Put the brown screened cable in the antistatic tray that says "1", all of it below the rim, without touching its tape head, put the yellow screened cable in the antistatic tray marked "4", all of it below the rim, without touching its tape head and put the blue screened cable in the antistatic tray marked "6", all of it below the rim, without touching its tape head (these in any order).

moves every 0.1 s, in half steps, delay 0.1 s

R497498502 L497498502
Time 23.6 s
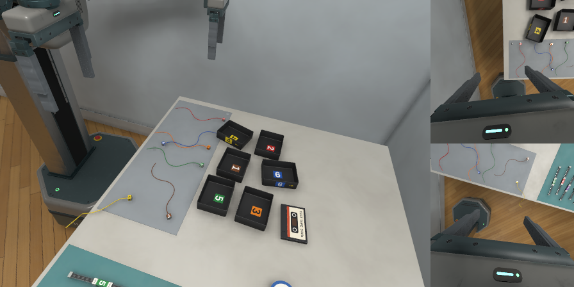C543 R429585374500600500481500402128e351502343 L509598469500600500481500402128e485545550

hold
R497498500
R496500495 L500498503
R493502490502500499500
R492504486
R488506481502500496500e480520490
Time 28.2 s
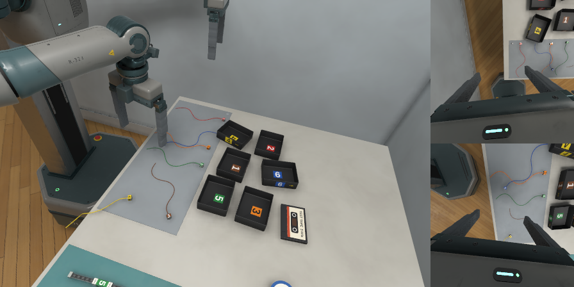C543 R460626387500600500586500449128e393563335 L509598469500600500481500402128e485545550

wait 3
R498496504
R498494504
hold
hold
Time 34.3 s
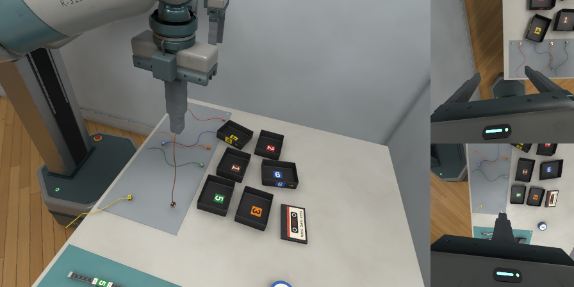C543 R490587351500600501593500462000e408544342 L509598469500600500481500402128e485545550

R584502590499516498500
R588506599500514500500
R588506599500514500500
R584508594499514498500e590490582
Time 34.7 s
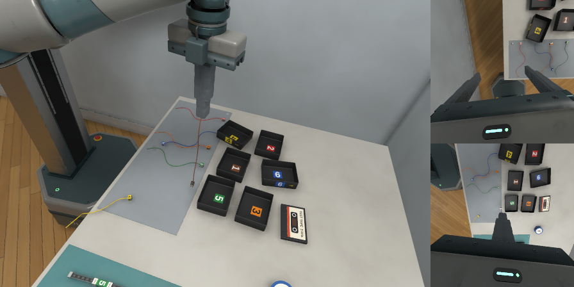C543 R503587364500600500589500454000e421542351 L509598469500600500481500402128e485545550

R574508584499514498500
R565506571499516498500
R553506560499516498500
R542506548499514498500
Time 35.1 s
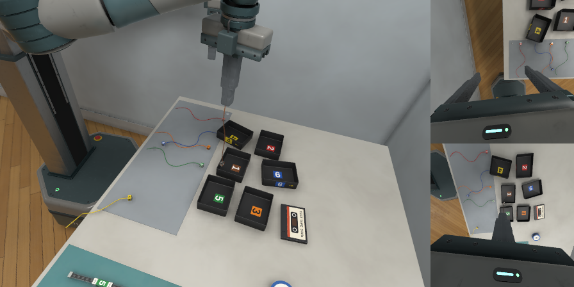C543 R516589377499600500585501447000e434541363 L509598469500600500481500402128e485545550

R530506535499510498500
R518502524
hold
hold
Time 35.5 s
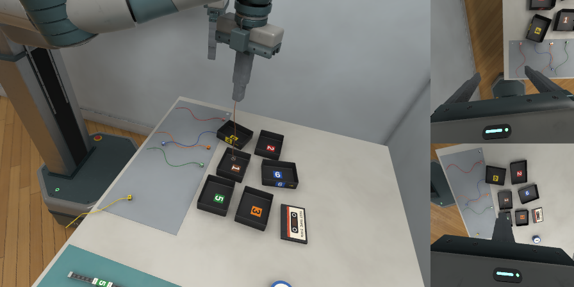C543 R522590384500600500581500442000e439541369 L509598469500600500481500402128e485545550

hold
hold
hold
hold
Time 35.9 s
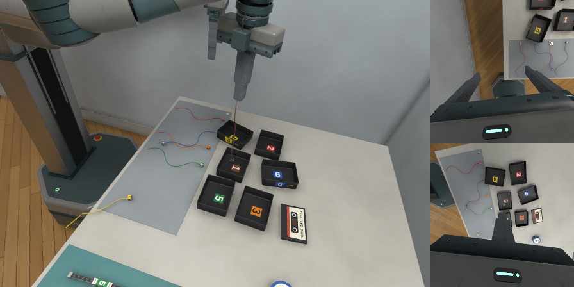C543 R522590384500600500581500442000e440541370 L509598469500600500481500402128e485545550

hold
hold
hold
hold
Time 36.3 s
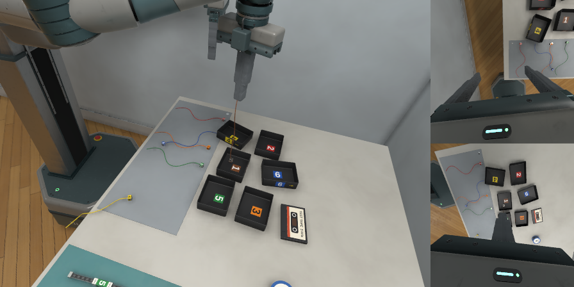C543 R522590384500600500581500442000e440541370 L509598469500600500481500402128e485545550

hold
hold
hold
hold
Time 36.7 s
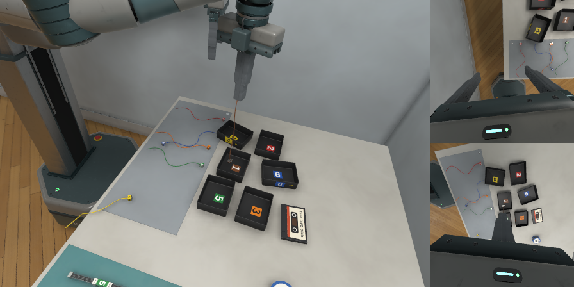C543 R522590384500600500581500442000e440541370 L509598469500600500481500402128e485545550

hold
hold
R482504493
R465514481
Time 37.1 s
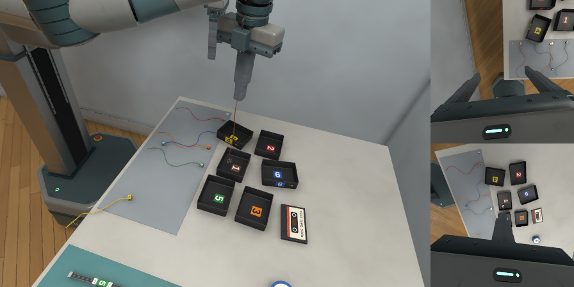C543 R522590384500600500581500442000e440541370 L509598469500600500481500402128e485545550

R442524467503500500500
R431530459
R439530466
R456528478
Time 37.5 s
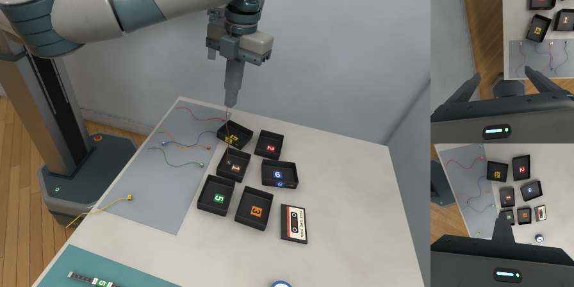C543 R515593380500600500581500442000e433544362 L509598469500600500481500402128e485545550

R470524490
R477522493
R477522493
R480524493
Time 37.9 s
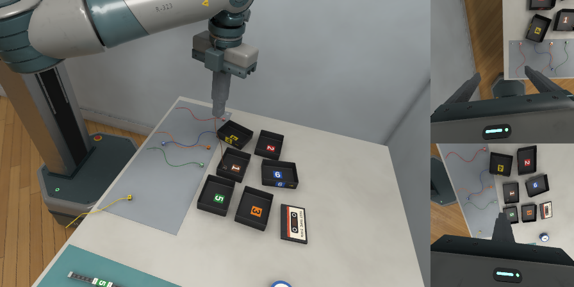C543 R510598377500600501581500442000e428547356 L509598469500600500481500402128e485545550

R496534501
R516546511e519518515
R536560520
R545568526
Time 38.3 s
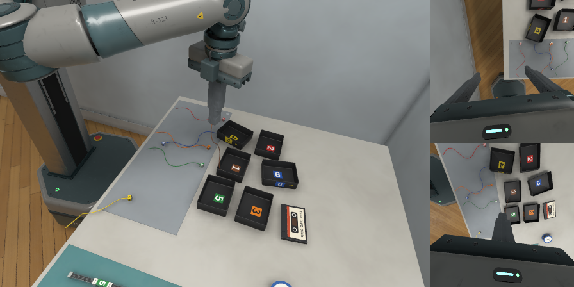C543 R509603376500600501581501442000e427550355 L508598469500600500481500402128e485545550

R544566524
R535556519
R523540513
R512524509
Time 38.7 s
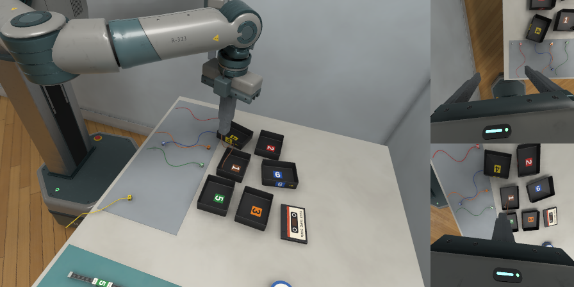C543 R516614379499600501581501442000e433554360 L509599469500600500481500402128e485545550

R505512506499500498500
hold
hold
hold
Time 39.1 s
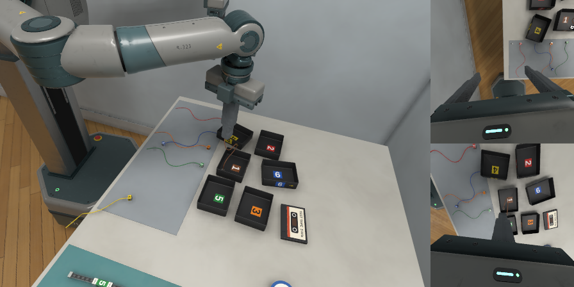C543 R517618380500600501581501442000e434556361 L509598469500600500481500402128e485545550

hold
hold
hold
hold
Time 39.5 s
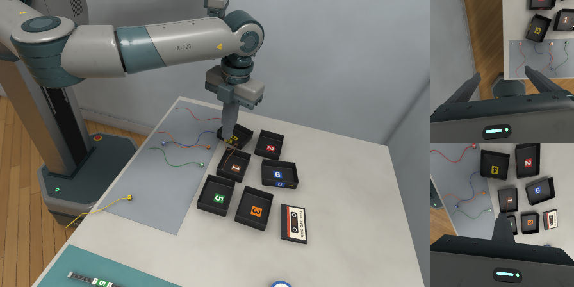C543 R518618380500600501581500442000e434556361 L509598469500600500481500402128e485545550

hold
hold
hold
hold
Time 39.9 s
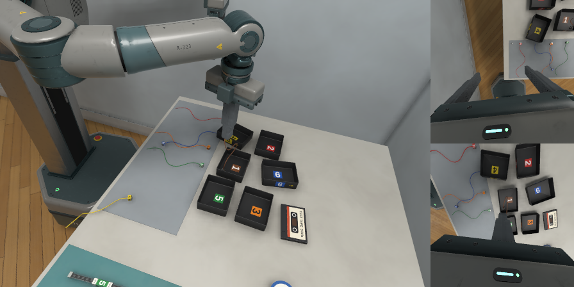C543 R517618380500600501581500442000e434556361 L509598469500600500481500402128e485545550

hold
R500512500500502500500
R502528496
R504552492499504498500
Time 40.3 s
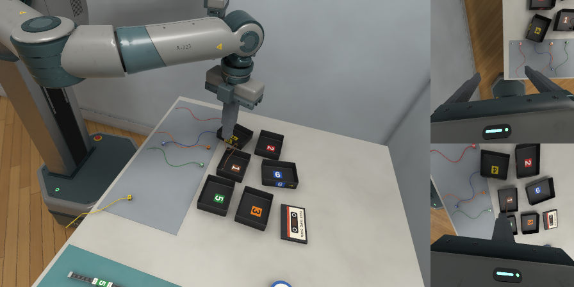C543 R518618380500600501581500442000e434556361 L509598469500600500481500402128e485545550

R507568487499506498500
R508580484497506500500
R511580484497508500500e515538519
R520572487499522498500e523532527
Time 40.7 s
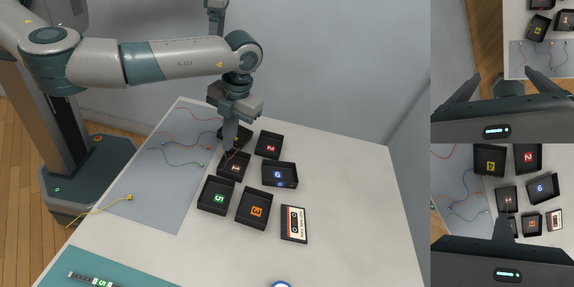C543 R519628378500600500580500439000e434561362 L509598469500600500481500402128e485545550

R533558490499536498500
R540546497499552498500
R544536502499562498500
R534528512499570498500
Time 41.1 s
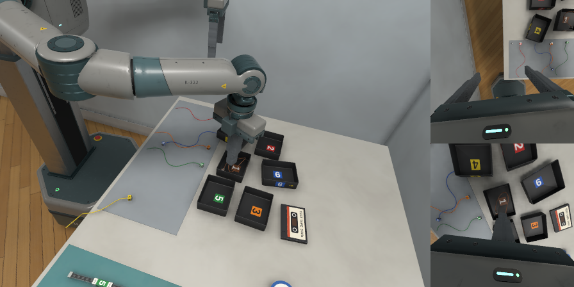C543 R523639376500600500568500427000e438566367 L509598469500600500481500402128e485545550

R519524518499568498500
R505528519
R495534514500520500500
R492536509500502500500
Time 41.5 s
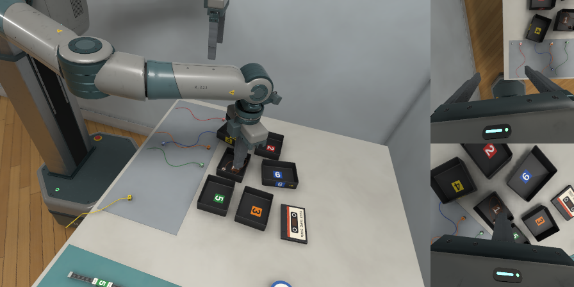C543 R528644378500600500539500408000e442569372 L509598469500600500481500402128e485545550

R491534504500494500500
R492524503
hold
hold
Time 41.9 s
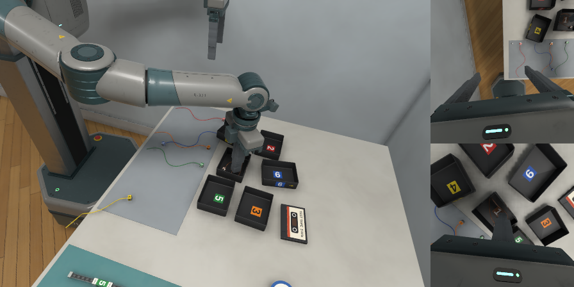C543 R527650378500600500539500408000e442572373 L509598469500600500481500402128e485545550

hold
hold
hold
hold
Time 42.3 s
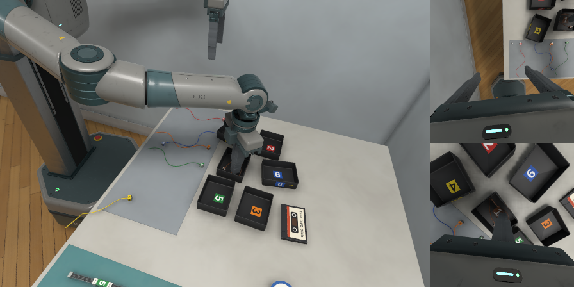C543 R527650378500600500539500408000e442573373 L509598469500600500481500402128e485545550

hold
R497496502500500500516
hold
hold
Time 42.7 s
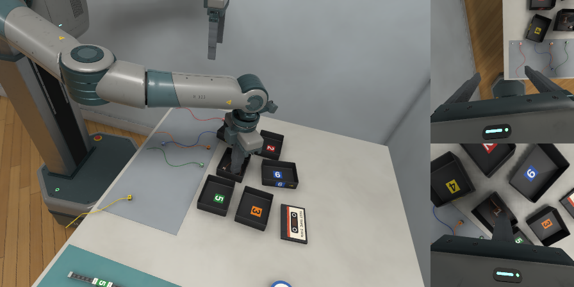C543 R527650378500600500539500408000e442573373 L509598469500600500481500402128e485545550

hold
hold
R496488505
R496478508
R496456508e504476502
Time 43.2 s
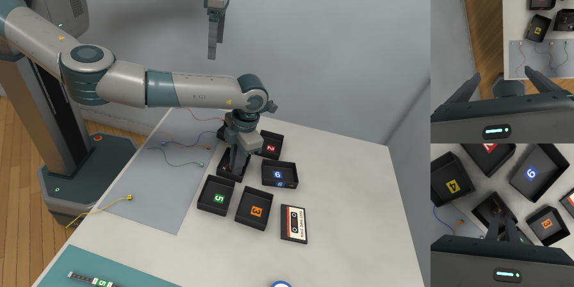C543 R527650378500600500539500408016e442573372 L509598469500600500481500402128e485545550

R496436505e506466501
R500420503e504458502
R502416503
R506426505
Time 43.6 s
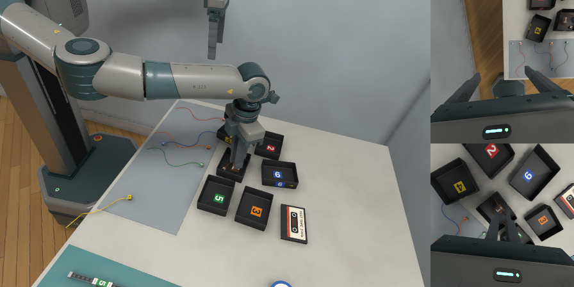C543 R527642379500600500539500408016e441568371 L509598469500600500481500402128e485545550

R508444507
R505466506
hold
hold
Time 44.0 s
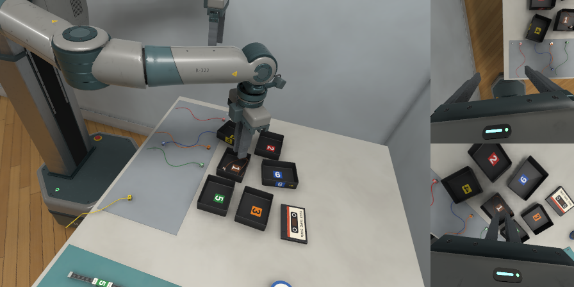C543 R528632380500600500539500408016e443563372 L509598469500600500481500402128e485545550

hold
hold
R499500498499486498484
R498504494499470498500
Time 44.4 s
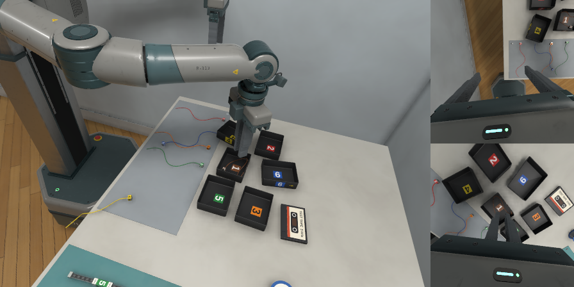C543 R528631380500600500540500408013e443562372 L509598469500600500481500402128e485545550

R497512487500448500500
R497516482500428500500
R497520480500414500500
R499522478500410500500
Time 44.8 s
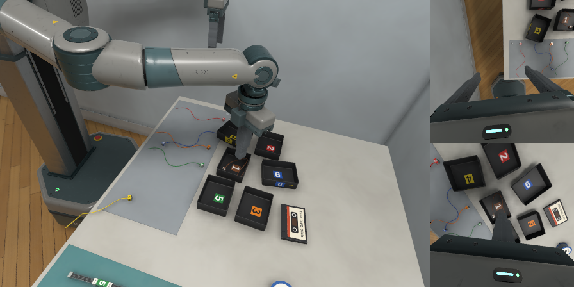C543 R528634377500600500565500424000e443564372 L509598469500600500481500402128e485545550

R498526481500418500500e508510514
R499530486500430500500
R498536491499454498500
R496542495
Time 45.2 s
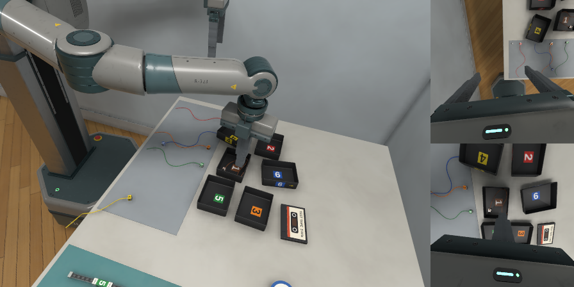C543 R529638374500600500591500459000e443565372 L509598469500600500481500402128e485545550

R497546500
R497544500
R497542502
R495536504
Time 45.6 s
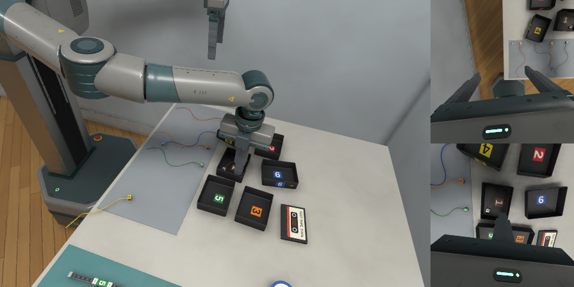C543 R528646373500600500594500465000e443569373 L509598469500600500481500402128e485545550

R490526510
R484514512
hold
R491496504
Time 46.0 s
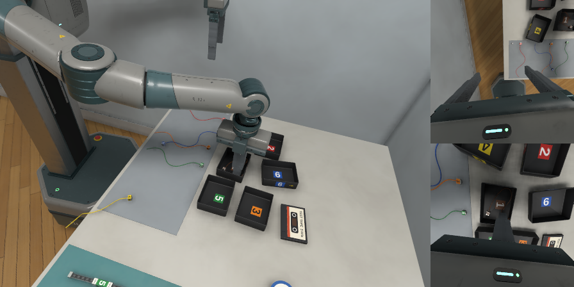C543 R527650374500600500594500465000e442572373 L509598469500600500481500402128e485545550

R495484504
R497470502
R497448502
R495430504
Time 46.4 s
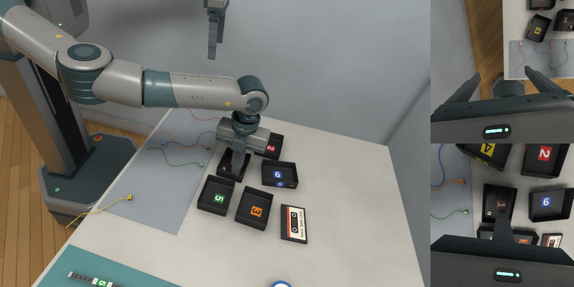C543 R527648375501600500594499465000e441571371 L509598469500600500481500402128e485545550

R480422507e494460482
R463424514
R441436518
R425450524
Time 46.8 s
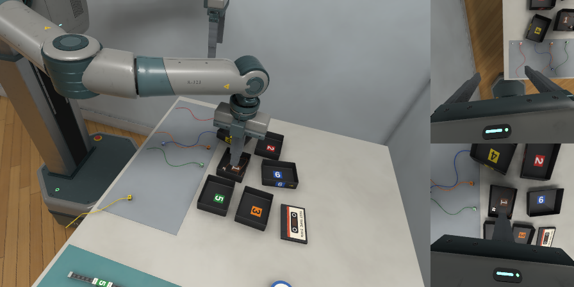C543 R524637376501600500594499465000e439566367 L509598469500600500481500402128e485545550

R429466522
R442478519
R464486512
R480492507
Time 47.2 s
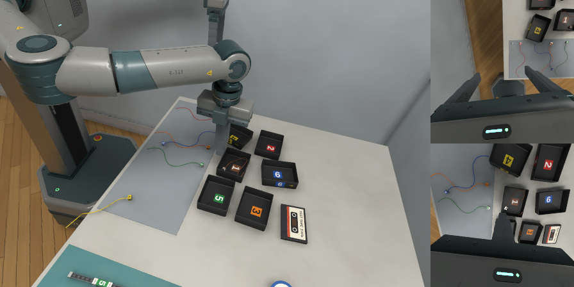C543 R514631378501600499594499465000e430563358 L509598469500600500481500402128e485545550

hold
hold
hold
R509502498
R525510493
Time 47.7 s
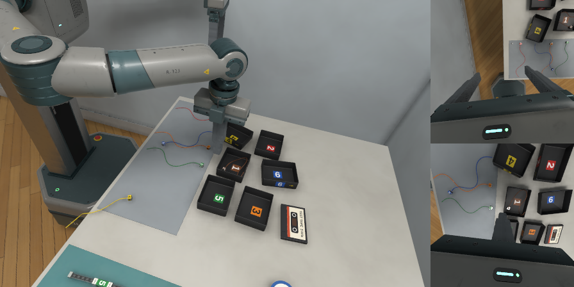C543 R512631379501600500594499465000e429563357 L509598469500600500481500402128e485545550

R550522487500498503500
R571532481
R577540479
R570544479
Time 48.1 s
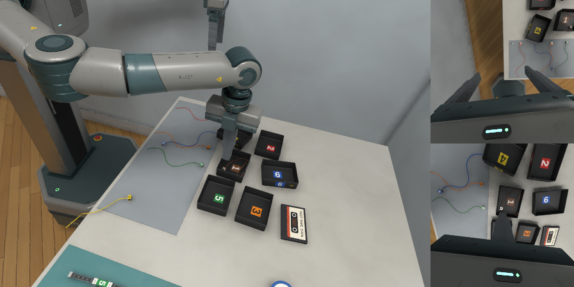C543 R521635376499600500594501465000e435564363 L509598469500600500481500402128e485545550

R546542485
R526538491
R510526497
hold
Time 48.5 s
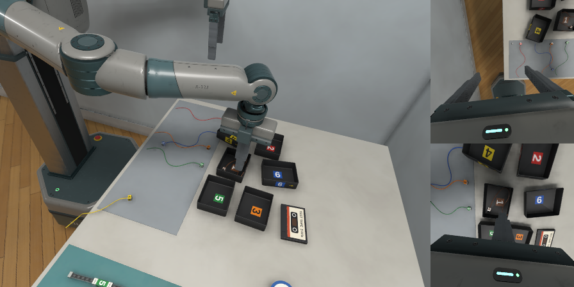C543 R529642374499600500594501465000e443567374 L509598469500600500481500402128e485545550

hold
hold
hold
hold
hold
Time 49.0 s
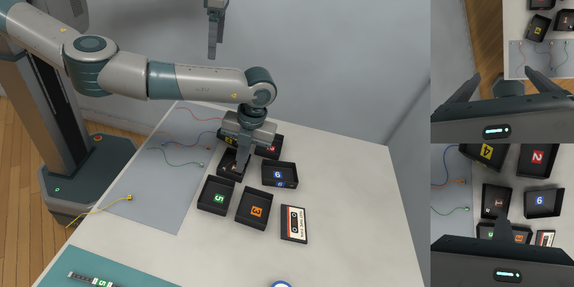C543 R529643374499600500594501466000e444569375 L509598469500600500481500402128e485545550

hold
R496496501
hold
R494496502
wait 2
